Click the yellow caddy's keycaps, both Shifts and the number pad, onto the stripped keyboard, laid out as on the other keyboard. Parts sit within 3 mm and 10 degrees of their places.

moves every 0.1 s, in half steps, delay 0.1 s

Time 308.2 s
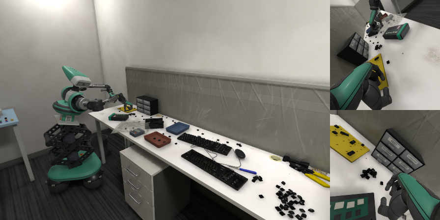C519 R400650686500600500569500572010t518529607i517565608m507543574r490540566l478539559e359599585 L335650770500600500421500562009t517471606i518436608m507457574r490460566l479461560e234599789

hold
hold
hold
hold
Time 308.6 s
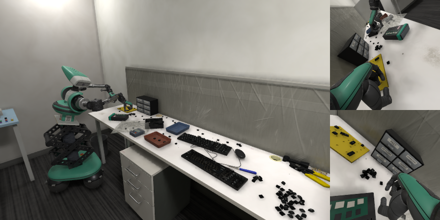C519 R399649685500600501569500572010t518529607i517565608m507543574r490540566l478539559e359599585 L334649770500600500421500562009t517471606i518436608m507457574r490460566l479461560e234599790

hold
hold
hold
hold
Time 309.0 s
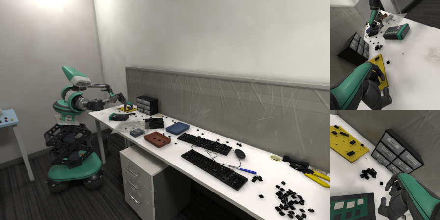C519 R400649686500600500569500572010t518529607i517565608m507543574r490540566l478539559e359599585 L335649770500600500421500562009t517471606i518436608m507457574r490460566l479461560e234599790

R499500503
R494500514
R486500534500498500500
R472502568500496500500
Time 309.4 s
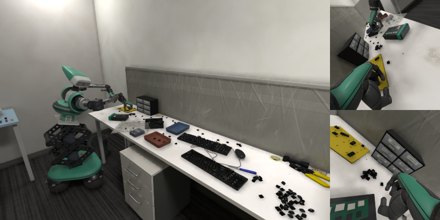C519 R399649688500600500569500572010t518529607i517565608m507543574r490540566l478539559e360598586 L335649770500600500421500562009t517471606i518436608m507457574r490460566l479461560e234599790

R462502596500494500500
R454502616500494500500e540452601
R450504627500494500500e536454619
R451506628500494500500e527462628
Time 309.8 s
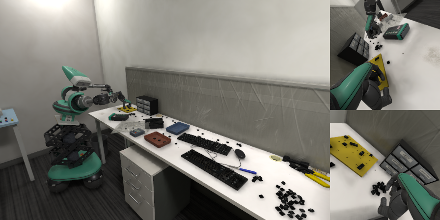C519 R391650708500600500566500575010t518529607i517565608m507543574r490540566l478539559e368591602 L335649770500600500421500562009t517471606i518436608m507457574r490460566l479461560e234599790

R457508632502492499500e517476630
R473512633502490499500e509488632
R497522630502490499500
R541530611502490499500
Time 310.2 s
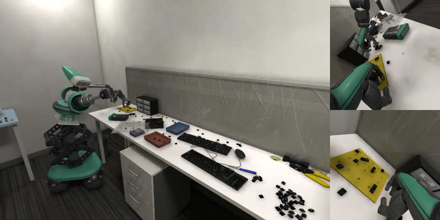C519 R384653736500600499561501579010t518529607i517565608m507543574r490540566l478539559e372585629 L335649770500600500421500562009t517471606i518436608m507457574r490460566l479461560e234599790

R579540588502490499500
R586548575502490499500e491552579
R570548572502492499500e484554582
R542536560504494498500e483544567
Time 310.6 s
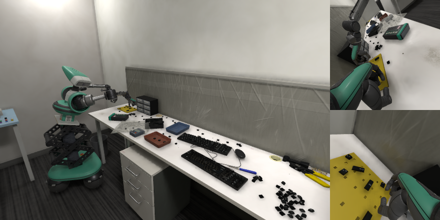C519 R395661753499600499556501583010t518529607i517565608m507543574r490540566l478539559e371593651 L335649770500600500421500562009t517471606i518436608m507457574r490460566l479461560e234599790

R518524540
R507510519501498497500
hold
hold
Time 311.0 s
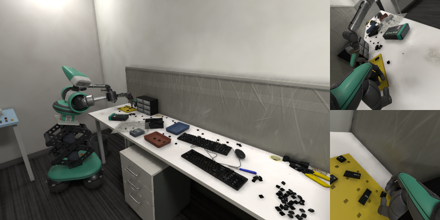C519 R400666763499600499553501585010t518529607i517565608m507543574r490540566l478539559e367600661 L335649770500600500421500562009t517471606i518436608m507457574r490460566l479461560e234599790

hold
hold
R502498499
R504496498
hold
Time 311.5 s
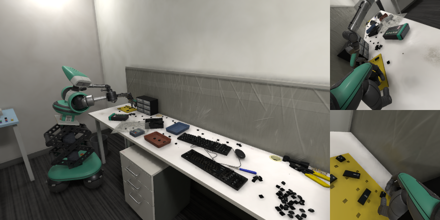C519 R401666763500600500553500585010t518529607i517565608m507543574r490540566l478539559e367600661 L335649770500600500421500562009t517471606i518436608m507457574r490460566l479461560e234599790

hold
hold
R502506499
R502514499
R500518500
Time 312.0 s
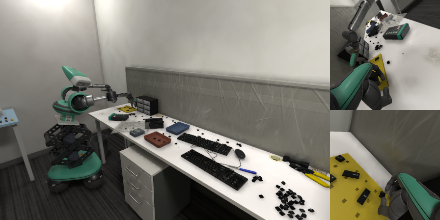C519 R401666763500600500553500585010t518529607i517565608m507543574r490540566l478539559e368600661 L335649770500600500421500562009t517471606i518436608m507457574r490460566l479461560e234599790

R500518500
hold
hold
Rt499499500
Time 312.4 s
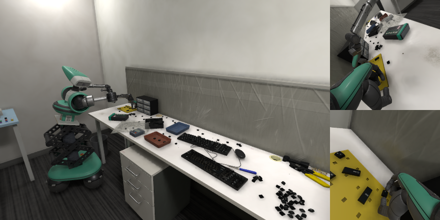C519 R401670763500600500553501585010t518529607i518565608m507543574r490540566l478539559e367602662 L335649770500600500421500562009t517471606i518436608m507457574r490460566l479461560e234599790

Rt500502499i501497499m500500499r500500499
Rt500501500i500497500m500500501r500500501
Rt500504500i500495500r500500501
Rt500504501i500496501r500500501
Rt500504500i501495500
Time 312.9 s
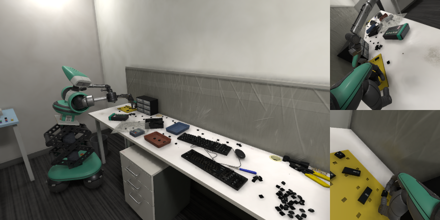C519 R401670763500600500553500585006t518531606i518561608m507543574r490540566l478539559e367602662 L335649770500600500421500562009t517471606i518436608m507457574r490460566l479461560e234599790

Rt500499499i500499499
Rt500501498i500498498m500501498r500500498l501500499
Rt500502498i500497498m500500497r500500497l501500497
Rt501504499m500500497
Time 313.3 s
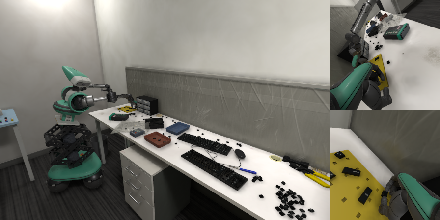C519 R402670763500600500553500585005t517532606i518560607m507544574r490540566l479539559e367602662 L335649770500600500421500562009t517471606i518436608m507457574r490460566l479461560e234599790

Ri501496499m500500497r500500497
Rm500500497r500500497l500500498
Rt500504499m500500497l500500498
Rt500504498m500500497r500500497l500501498
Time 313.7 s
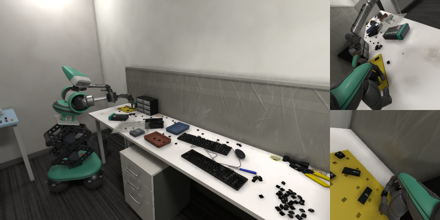C519 R401670763500600500553500585004t518532606i519559607m507543570r490540562l479539555e367602662 L335649770500600500421500562009t517471606i518436608m507457574r490460566l479461560e234599790

hold
Rm500500497r500501498l500501498
R498502501
hold
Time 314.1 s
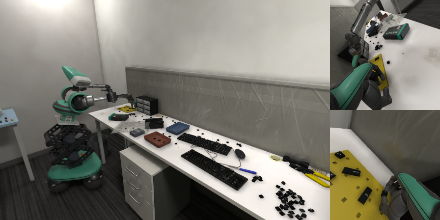C519 R401670763500600500553500585003t518533606i519559608m507544567r490540560l479540554e367602662 L335649770500600500421500562009t517471606i518436608m507457574r490460566l479461560e234599790

Rm500501498r500501499l500501499
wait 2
R499486498i500496498r499501499
R497472499 L502500499
R494458492500502500500 L512500501
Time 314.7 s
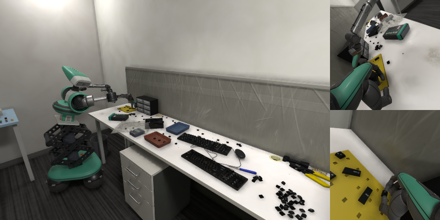C519 R401669763500600500553501585004t518533606i519559608m507545564r490542558l478542552e367602662 L335649770500600500421500562009t517471606i518436608m507457574r490460566l479461560e234599790

R484454481500506500500 L527502504
R463456458500516500500e510444454 L554508508
R444460434500526500500e512434435 L579516514500498500500
R442460408500532500500e512438418 L596530516
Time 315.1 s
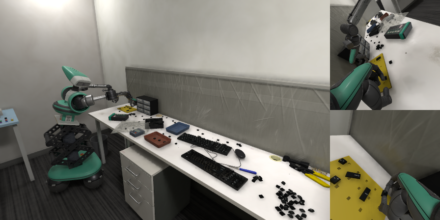C519 R397661759500600500558500582004t518533606i518559608m507545564r489542558l478542552e369595656 L341650771500600500421500562009t517471606i518436608m507457574r490460566l479461560e240599790

R451466390500532500500e509448408 L603546517
R478470379499530503500e505460396 L596552516502498499500
R502480373499526503500 L578552512
R522484372498522501500 L554540508
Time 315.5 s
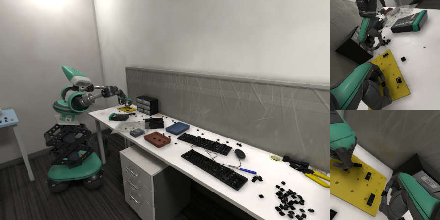C519 R388653737501600501574499567004t518533606i518559608m507545564r489542558l478542552e371583636 L361659774499600499421500561009t517471606i518436608m507457574r490460566l479461560e261603785

R533488371498520501500e493510385 L530528505
R541492374496518502500e485514387 L513514503
R546494375496516502500
R549496376498516501500e474552388
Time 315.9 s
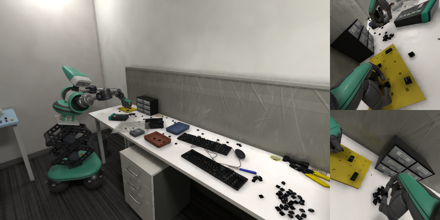C519 R393651714500600501583499556004t518533606i518559608m507545564r489542558l478542552e369585612 L368665776499600500421500561009t517471606i518436608m507457574r490460566l479461560e270607781

R551496375498516501500
R547498382498514501500
R540496399498512501500
R528496427497510499500 L498500501
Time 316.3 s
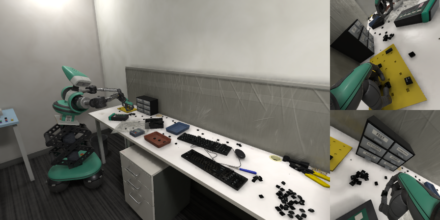C519 R404650685500600501589500545004t518533606i518559608m507545564r489542558l478542552e362596590 L369665775500600500420500561009t517471606i518436608m507457574r490460566l479461560e270607781

R517498455497506499500
R510500479
R504500494500502500500
hold
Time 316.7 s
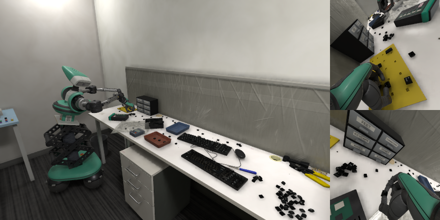C519 R408649674500600500591500541004t518533606i518559608m507545564r489542558l478542552e357601583 L368665776500600500420500561009t517471606i518436608m507457574r490460566l479461560e270607781

hold
L500506500
L501514502501502497500
L503518501
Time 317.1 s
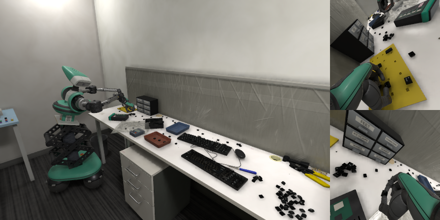C519 R408649674500600500591500540004t518533606i518559608m507545564r489542558l478542552e358601583 L369666776500600500420500561009t517471606i518436608m507457574r490460566l479461560e270608781

L501516502
hold
hold
hold
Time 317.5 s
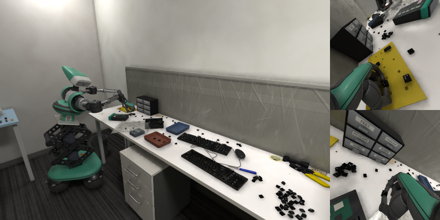C519 R408649674500600500591500540004t518533606i518559608m507545564r489542558l478542552e358601583 L369669776501600500421500561009t517471606i518436608m507457574r490460566l479461560e270609781

Lt500495500i500505500
hold
Li500505500
Lt500502500i500501500
Lt501500499i501502499m500500499r500500498l500499499
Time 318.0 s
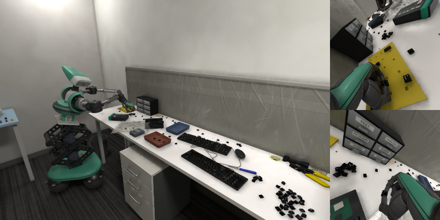C519 R408649674500600500591500540004t518533606i518559608m507545564r489542558l478542552e358601583 L369669776501600500421501561004t517467607i518439608m507457574r490460566l479461560e270609781

Lt501498498i501503498m500500497r500500497l501500497
Lt501496498i501504498
Lt500496499m500500497r500500497l501500497
Lm500500497r500500497
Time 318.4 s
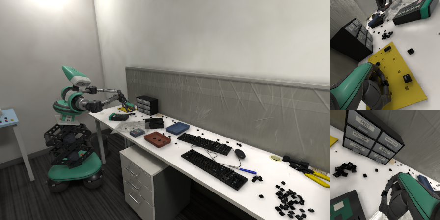C519 R408649674500600500591500540004t518533606i518559608m507545564r489542558l478542552e358601583 L369669776501600500421500561004t518467606i519440607m507457572r490460564l479461557e270609781

Lm500500497l500500498
Lm500500497r500500497l500500498
L500494500i500504499m500500497l500500498
L500482500
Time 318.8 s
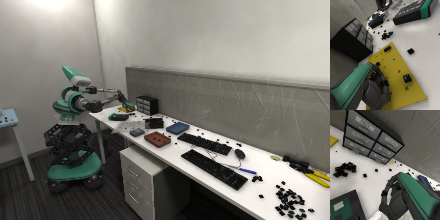C519 R408649674500600500591500540004t518533606i518559608m507545564r489542558l478542552e358601583 L369669776501600500421500561003t518467606i519441607m507457568r491460561l479461555e270609781

L500468496500498500500m500499498r499499498l500499499
R499498498 L499458489500494500500e491470505
L496456471501480502500
L492458446501462502500t500496498m500500499r500499499l500499499
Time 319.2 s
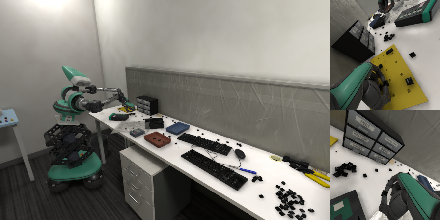C519 R408649674500600500591500540004t518533606i518559608m507545564r489542558l478542552e358601583 L369663775501600500420501560004t518467606i518441608m507456565r490459558l479460553e269606781

L490464424498448501500e468428507
L489466416498442501500e481412494
L488470414498440501500e495400478
L489474413498440501500
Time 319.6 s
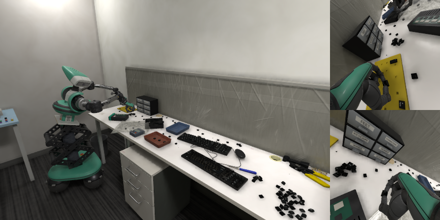C519 R408649674500600500591500540004t518533606i518559608m507545564r489542558l478542552e357601582 L367655761500600501405500530003t517467606i518441608m507456565r490459558l478459552e263592782

L489482416499440503500e526428458
L489486418499440503500e534464465
L492488419498440501500e540476464
L495488428499448498500e543474458
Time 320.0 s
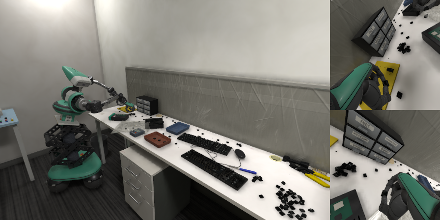C519 R408649674500600500591500540004t518533606i518559608m507545564r489542558l478542552e358601582 L365651745499600501400499493003t517467606i518441608m507456564r490459557l478459552e267577775

L494492449500464500500
L496496471500478500500
L498500487
hold
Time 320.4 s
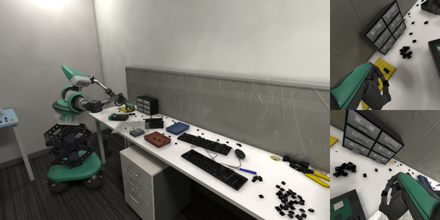C519 R408649674500600500591500540004t518533606i518559608m507545564r489542558l478542552e357601583 L364649732500600500408500460003t517467606i518441608m507456564r490459557l478459552e274572768

hold
hold
Rt501502499i501495498
B499497500
B499492501
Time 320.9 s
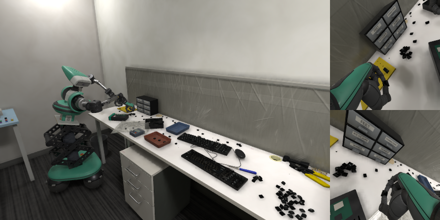C519 R408649674500600500591500540004t518533606i518559608m507545564r489542558l478542552e357601582 L364649731500600500409500460003t517467606i518441608m507456564r490459557l478459552e275572767

B498488501
B498484502
B497480502
B496476503
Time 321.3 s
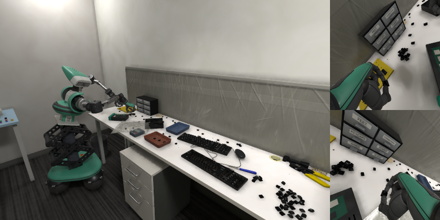C519 R410649671500600500591500541004t519533606i518559608m507545564r489542558l478542552e360601579 L366649729500600500409500459003t517467606i518441608m507456564r490459557l478459552e277572764

B495473502
B495469503
B495465503
B494461504
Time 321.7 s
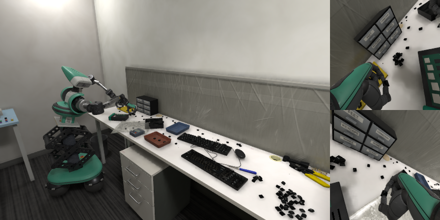C519 R416649662500600500591500541004t519533606i518559608m507545564r489542558l478542552e366601570 L371649719500600500409500459003t517467606i518441608m507456564r490459557l478459552e281572754

B493458504
B493455505
B493453505
B492450505
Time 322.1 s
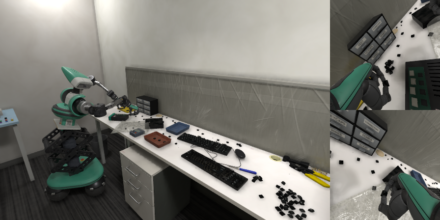C519 R423649650500600500591500542004t519533606i518559608m507545564r489542558l478542552e376601556 L378649707500600500409500458003t517467606i518441608m507456564r490459557l478459552e289572739

B491447505
B491445505
B491443505
B491441506
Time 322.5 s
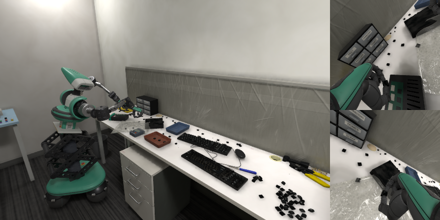C519 R435649631500600500590500544004t519533606i518559608m507545564r489542558l478542552e388601538 L389649687500600500410500456003t517467606i518441608m507456564r490459557l478459552e298572720

B491439506
B491438506
B490438506
Rt499503499 B490437507
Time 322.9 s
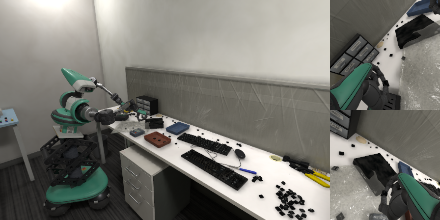C519 R449649612500600500589500545004t519533606i518559608m507545564r489542558l478542552e403601518 L401649667500600500411500455003t517467606i518441608m507456564r490459557l478459552e310572698

B490436506
B490436506
B490436506
B490437507
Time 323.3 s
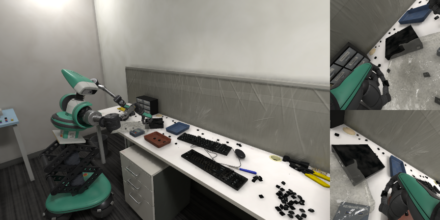C519 R463649592500600500588500547004t518533607i518558608m507545564r489542558l478542552e419601497 L414649646500600500412500453003t517467606i518441608m507456564r490459557l478459552e322572675

B490437506
B490439506
B490440506
B491441506
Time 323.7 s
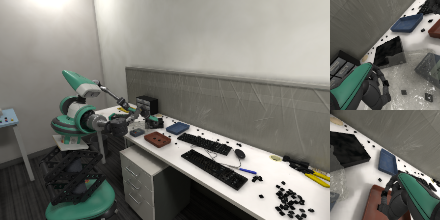C519 R477649572500600500587500549004t518533607i518558608m507545564r489542558l478542552e435601477 L427649625500600500413500451003t517467606i518441608m507456564r490459557l478459552e335572653

B491442506
B491445505
B492447505
R498498501 B492449505
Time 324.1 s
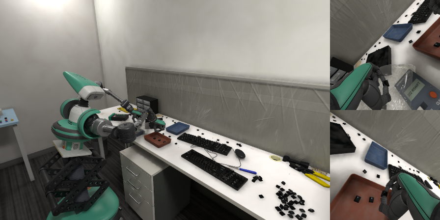C519 R490649555500600500586500550004t518533607i518558608m507545564r489542558l478542552e450601458 L440649607500600500414500450003t517467606i518441608m507456564r490459557l478459552e347572633

B493452505
B493455504
B493458504
B493462504
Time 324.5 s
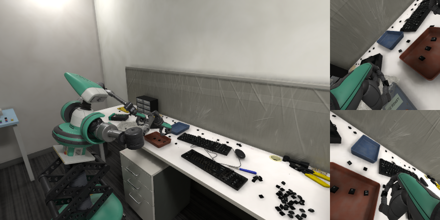C519 R502649540500600500586500551004t518533607i518558608m507545564r489542558l478542552e463601443 L451649591500600500414500449003t517467606i518441608m507456564r490459557l478459552e358572616

L498498501 B494465504
B495468503
B496472503
B497476502
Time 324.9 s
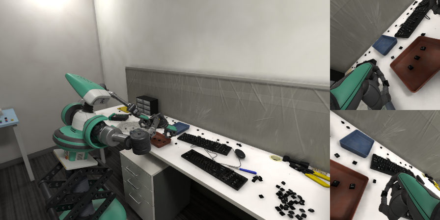C519 R510649529500600500585500552004t518533607i518558608m507545564r489542558l478542552e472601432 L459649580500600500415500448003t517467606i518441608m507456564r490459557l478459552e365572604

B497480502
B497484501
B498488501
B499492501
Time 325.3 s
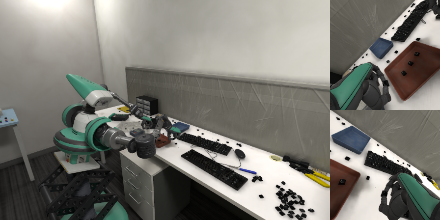C519 R515649523500600500585500553004t518533607i518558608m507545564r489542558l478542552e478601425 L464649574500600500415500447003t517467606i518441608m507456564r490459557l478459552e370572597

hold
B500498500
B499496500
Lt501497499i501504498r500499500 B498491501
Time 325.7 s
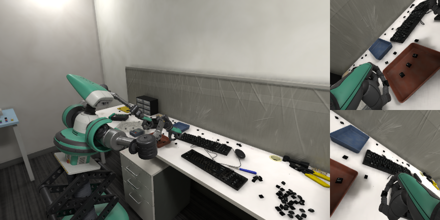C519 R517649521500600500585500553004t518533607i518558608m507545564r489542558l478542552e480601424 L465649572500600500415500447003t517467606i518441608m507456564r490459557l478459552e371572595

B498486501
B497482502
B497479502
B496475503
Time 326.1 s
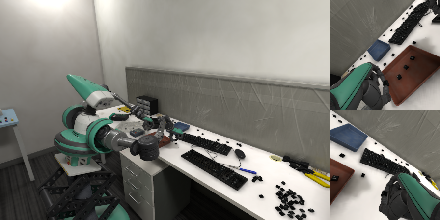C519 R520649518500600500585500553004t518533607i518558608m507545564r489542558l478542552e483601420 L468649568500600500415500447004t518467606i518441608m507456564r490458558l478459552e374572591

B496471503
B495467503
B494463503
B494460504
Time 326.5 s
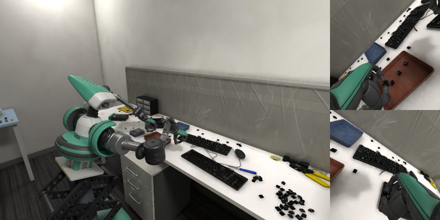C519 R527649510500600500584500554004t518533607i518558608m507545564r489542558l478542552e491601411 L474649560500600500416500446004t518467606i519441608m507456564r490458558l478459552e381572581

B494457504
B493454504
B492451504
Rt501504498i501497499 B492448505
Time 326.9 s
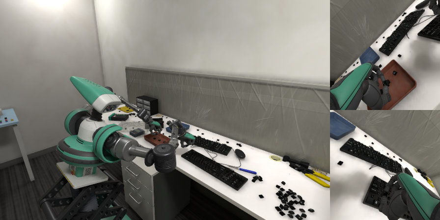C519 R536649499500600500584500555004t518533607i518558608m507545564r489542558l478542552e503601398 L483649548500600500416500445004t518467606i519441608m507456564r490458558l478459552e391572567

B492446505
B492444506
B491442506
B491440506
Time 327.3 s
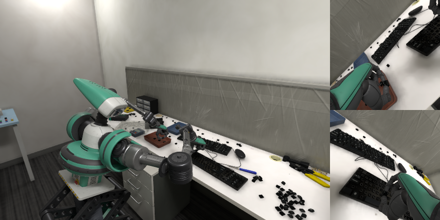C519 R550649483500600500583500556004t518533607i519559608m507545564r489542558l478542552e518601382 L496649532500600500417500444004t518467606i519441608m507456564r490458558l478459552e403572549

B491439505
B491438505
B490437506
B490437506
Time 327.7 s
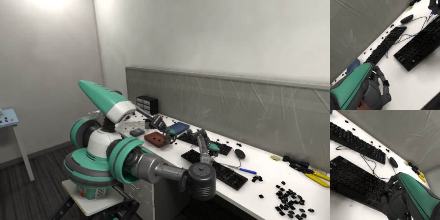C519 R568649464500600500582500557004t518533607i519559608m507545564r489542558l478542552e535601364 L513649512500600500418500443004t518467606i519441608m507456564r490458558l478459552e418572530

B490436506
B491436506
B491436506
B491437506
